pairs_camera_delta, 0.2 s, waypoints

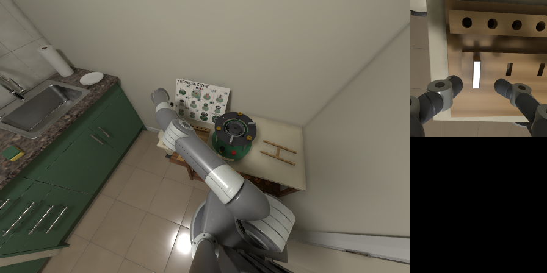R -241 -75 1024, 7 56 83, 96 18 -20, 41, tips 0 -33 175, 30 124 157, 0 31 178, -30 123 159. Base. Camera 1708, 0 -54 -84

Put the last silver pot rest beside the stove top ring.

position x=+1 y=+0 z=+0 rotation rx=+0.2 ry=-0.1 rz=+0.2 grip=-1 thumb thumb_x=+0 thumb_y=+0 thumb_z=+0 index index_x=+0 index_y=+0 index_z=+0 middle middle_x=+0 middle_y=+0 middle_z=+0 ring ring_x=+0 ring_y=+3 ring_z=-2 | base forward=+0 left=+0 turn_left=+0.0
